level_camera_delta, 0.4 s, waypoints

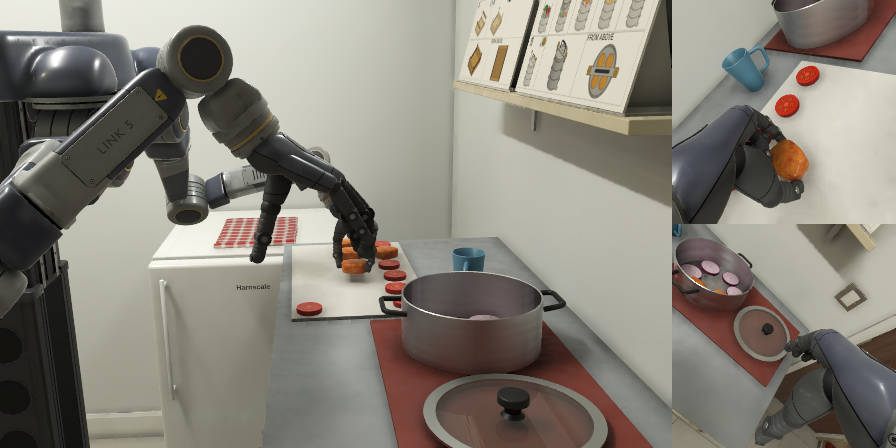R -34 219 739, 0 100 0, 98 0 22, 96, tips 15 -12 123, 21 106 124, 4 106 125, -13 107 122, -28 104 102. L 29 447 1385, -8 99 -15, -89 0 46, 33, tips 15 -13 124, 15 -78 126, 6 -44 67, -10 -41 60, -21 -40 54. Base. Camera 490, -1 25 97, 100 2 0

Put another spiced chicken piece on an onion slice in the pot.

R500500500500500500500t500500500 L531451443500490500485t500494500i500505499m500500499r500500499l500500499 B500500500
